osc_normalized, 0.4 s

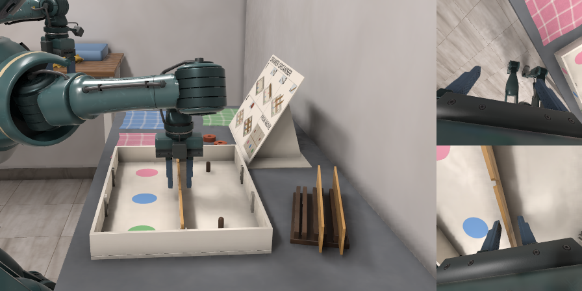R 363 -261 844, 1 0 -100, 76 -65 1, 34. L 345 234 1025, 0 0 -100, 0 -100 0, 110. Base. Camera -395 -1098 1321, 69 65 -32, 69 -72 2

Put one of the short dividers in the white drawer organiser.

[0.017, -0.056, 0.328, 0.000, -0.001, -0.007, 0.39, 0.000, 0.000, 0.000, 0.000, 0.000, 0.000, -1.00, 0.000, 0.000, 0.000]
